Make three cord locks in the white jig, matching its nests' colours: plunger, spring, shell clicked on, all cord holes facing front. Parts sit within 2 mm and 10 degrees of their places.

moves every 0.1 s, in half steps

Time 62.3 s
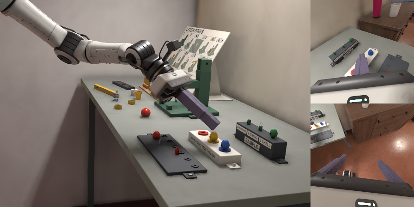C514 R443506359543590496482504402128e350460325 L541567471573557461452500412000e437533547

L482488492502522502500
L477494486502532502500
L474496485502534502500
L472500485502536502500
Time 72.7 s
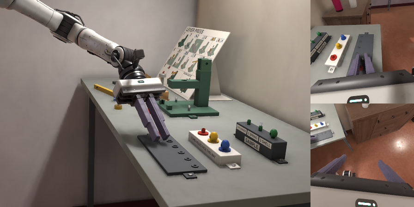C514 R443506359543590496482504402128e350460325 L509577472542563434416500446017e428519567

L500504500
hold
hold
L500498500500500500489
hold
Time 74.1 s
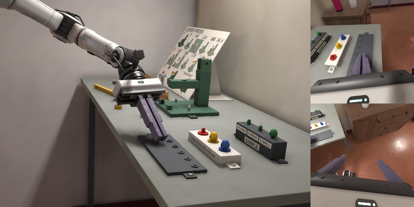C514 R443506359543590496482504402128e350460325 L509577472542563434416500446004e428519567

L500498500
L504486501
L513472505
L536460517
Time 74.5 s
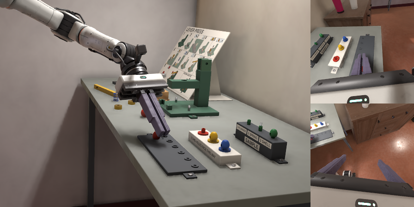C514 R443506359543590496482504402128e350460325 L511573473542563435416500446005e429518567

L561456528
L581464534
L588478539
L581492534
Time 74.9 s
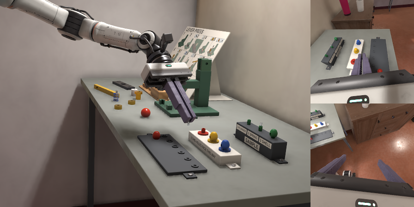C514 R443506359543590496482504402128e350460325 L529566481541563434416499446005e435516563

L565504529
L543512520
L522514510
L509510504
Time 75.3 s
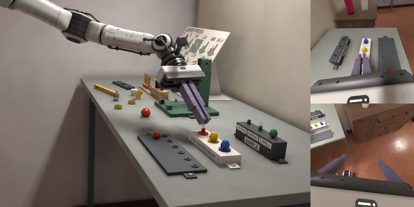C514 R443506359543590496482504402128e350460325 L537569484542563434416500446005e440517557

hold
hold
hold
L500502500502502502500
L500504500
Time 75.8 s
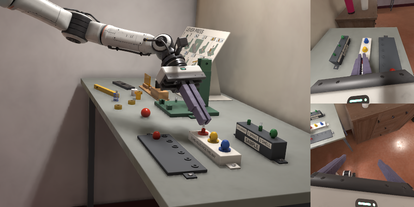C514 R443506359543590496482504402128e350460325 L537569484541563435416500447005e440517557

L500504498
L500506498
hold
L500504500
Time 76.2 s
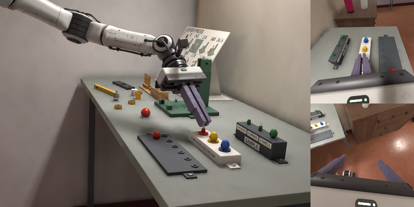C514 R443506359543590496482504402128e350460325 L537570484541564435415500447005e440518556

hold
hold
L500500502500500500510
L500500502500500500509
